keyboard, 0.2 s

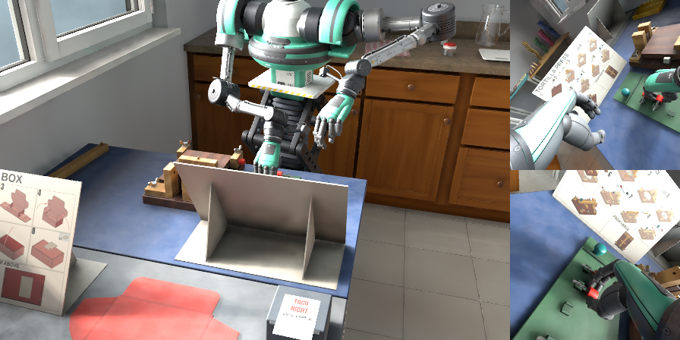R 57 768 1364, 0 100 0, -27 0 -96, 15, tips 15 32 124, 24 61 125, 6 61 125, -10 41 62, -21 40 56. L 210 574 1282, 0 100 -1, 68 1 73, 30, tips 15 -24 124, 24 -69 125, 6 -69 126, -10 -40 66, -22 -39 59. Base. Camera 1542, 0 46 89, 100 0 0

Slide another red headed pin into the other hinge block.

R> x15 ring 0 0 -2 little 0 0 -2
